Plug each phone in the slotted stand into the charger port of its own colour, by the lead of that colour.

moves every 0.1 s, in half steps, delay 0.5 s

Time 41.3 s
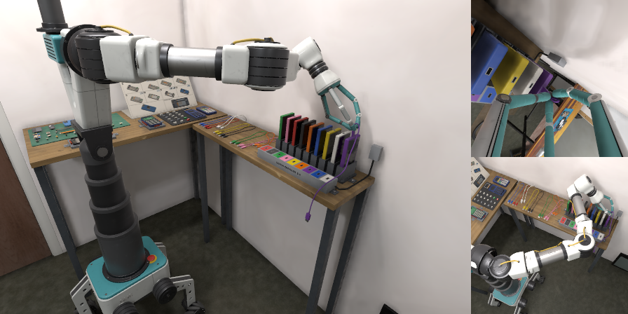C528 R595577454549573453550432447008t500495697i511506700m489506700e514522408

R501496498505504504500t500505499
R501494498508508510500t500507499
R506492496513512515500t500510498
R506488496512514517500t500508498
R502488496509510513500
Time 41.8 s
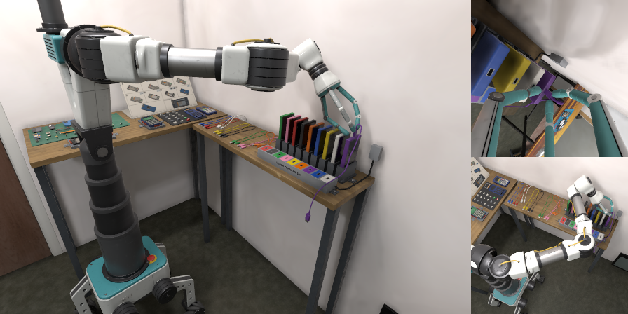C528 R595579454549574453551432447020t500475702i511506700m489506700e514522407

R498492499506506507500
hold
hold
hold
hold
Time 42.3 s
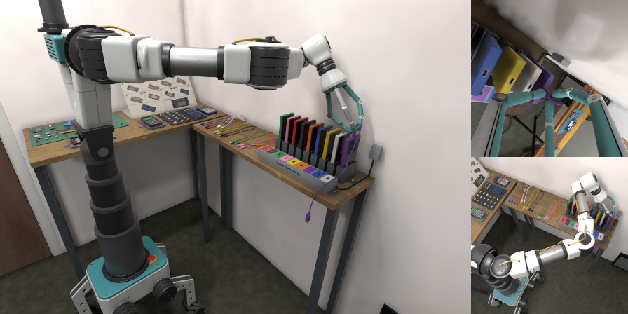C528 R596578453538581455553441439013t500487700i511506700m489506700e514521410

Rt500501500m502499500
Rt500506500i496498500m505497500
Rm505497500
Rt500506500i495497500m505497500
Rt500501499i496497500m501499499
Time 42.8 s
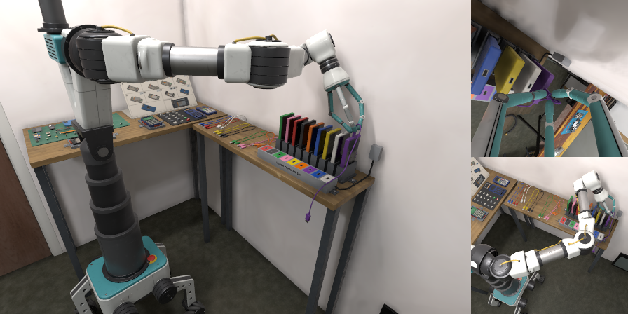C528 R596578453537582456553442437013t500487700i511506700m489506700e514521410

Ri495497500
Ri495497499
Ri494496499
Rt500499500i494496499
hold
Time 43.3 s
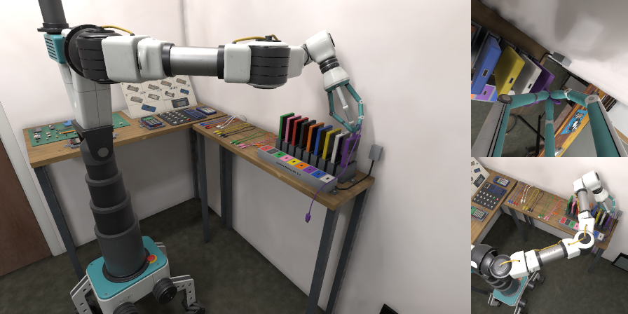C528 R596578453537582456553442437003t500493700i507504700m493504701e514521410

Rt500503499i494495497m506497498
Rt500508497i489492494m513494495
Rt500509497i488492494m514494495
Rt500509497i486491493m515493494
Rt500509496i485490492m515492493
Rt500510496i483489491m517492492
